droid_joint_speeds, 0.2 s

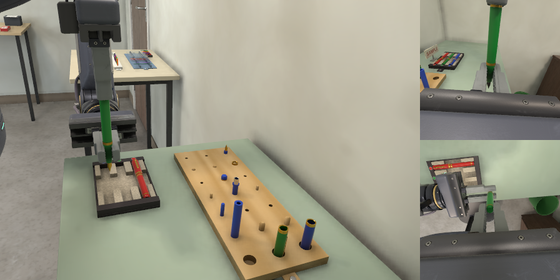R joints -4 11 8 115 -25 61 27, 371 -194 236, 1 -1 -100, -1 -100 0, 12. L joints -15 73 5 106 106 65 -1, 370 -198 135, 0 -100 -1, -100 0 0, 10. Torso joints 543. Base. Camera 347 -657 374, 35 83 -43, 93 -36 6

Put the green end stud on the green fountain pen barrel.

[-0.02, -0.07, 0.02, -0.08, 0.05, 0.15, -0.03, 1.00, 0.00, 0.00, 0.00, 0.00, 0.00, 0.00, 0.00, 1.00, 0.000, 0.000, 0.000, 0.00]
